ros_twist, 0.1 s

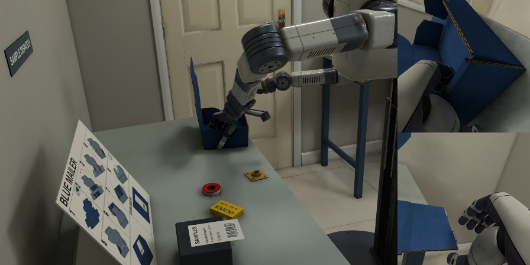R 448 -400 821, 62 17 -77, 75 -40 52, 45, tips 15 17 124, 21 77 125, 4 78 125, -12 78 122, -27 80 109. L 528 -24 820, 45 5 -89, -4 100 3, 57, tips 15 -11 125, 19 -82 124, 4 -83 125, -13 -83 122, -27 -86 109. Base. Camera 513 1348 1440, 6 -92 -39, -100 -2 -9

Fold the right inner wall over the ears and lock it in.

right_twist: {linear: {x: -0.001, y: 0.003, z: -0.013}, angular: {x: -0.07, y: 0.00, z: -0.08}}
right_gripper: {position: 0.046}
right_thumb: {thumb_x: 0.000, thumb_y: 0.000, thumb_z: 0.000}
right_index: {index_x: 0.000, index_y: 0.000, index_z: 0.000}
right_middle: {middle_x: 0.000, middle_y: 0.000, middle_z: 0.000}
right_ring: {ring_x: 0.000, ring_y: 0.000, ring_z: 0.000}
right_little: {little_x: 0.000, little_y: 0.000, little_z: 0.000}
left_twist: {linear: {x: -0.001, y: 0.004, z: -0.008}, angular: {x: 0.03, y: 0.01, z: 0.03}}
left_gripper: {position: 0.057}
left_thumb: {thumb_x: 0.000, thumb_y: 0.000, thumb_z: 0.000}
left_index: {index_x: 0.000, index_y: 0.000, index_z: 0.000}
left_middle: {middle_x: 0.000, middle_y: 0.000, middle_z: 0.000}
left_ring: {ring_x: 0.000, ring_y: 0.000, ring_z: 0.000}
left_little: {little_x: 0.000, little_y: 0.000, little_z: 0.000}
cmd_vel: {linear: {x: 0.000, y: 0.000}, angular: {z: 0.00}}
